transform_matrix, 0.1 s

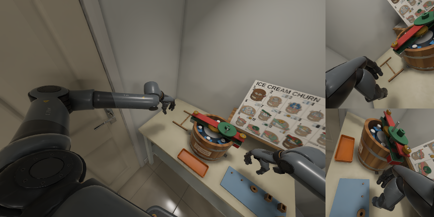R 500 -309 152, -21 -13 -97, 79 56 -24, 36, tips 17 20 123, 26 73 124, 6 73 124, -13 41 67. L 610 201 260, 2 -1 -100, -92 38 -2, 36, tips 17 -21 123, 26 -73 125, 6 -73 125, -13 -41 66. Base. Camera 127 33 741, 68 29 -67, 39 -92 0
right matrix: -0.576 0.791 -0.206 0.500 0.817 0.561 -0.130 -0.309 0.012 -0.243 -0.970 0.152; gripper: 0.036; thumb: 0.017 0.020 0.123; index: 0.026 0.073 0.124; middle: 0.006 0.073 0.124; ring: -0.013 0.041 0.067
left matrix: -0.381 -0.924 0.018 0.610 -0.924 0.381 -0.010 0.201 0.002 -0.020 -1.000 0.260; gripper: 0.036; thumb: 0.017 -0.021 0.123; index: 0.026 -0.073 0.125; middle: 0.006 -0.073 0.125; ring: -0.013 -0.041 0.066
base: 0.000 0.000 0.000

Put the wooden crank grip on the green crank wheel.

right matrix: -0.659 0.731 -0.176 0.482 0.750 0.655 -0.087 -0.321 0.052 -0.189 -0.981 0.136; thumb: 0.016 0.020 0.123; index: 0.025 0.073 0.124; ring: -0.013 0.041 0.066
left matrix: -0.381 -0.924 0.018 0.609 -0.924 0.381 -0.010 0.201 0.002 -0.020 -1.000 0.261; middle: 0.006 -0.073 0.124
base: 0.000 0.000 -0.001
